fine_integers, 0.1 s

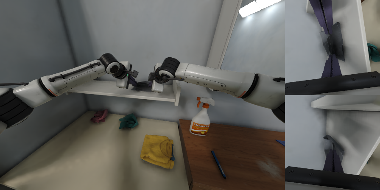R 723 14 1170, 83 25 -50, -54 11 -84, 3. L 743 119 1171, 81 -21 -54, -53 10 -84, 2. Base. Head 6 24. Camera 162 9 1351, 91 9 -41, 10 -99 0
72320,1412,116954,-15449,15011,-6047,266,74265,11864,117069,-14701,18315,-10296,226,0,0,0,1006,4210

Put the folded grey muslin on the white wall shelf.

71808,1561,116163,-15500,15075,-5994,501,73857,12024,116282,-14701,18471,-10188,0,-1,3,3,1005,4214
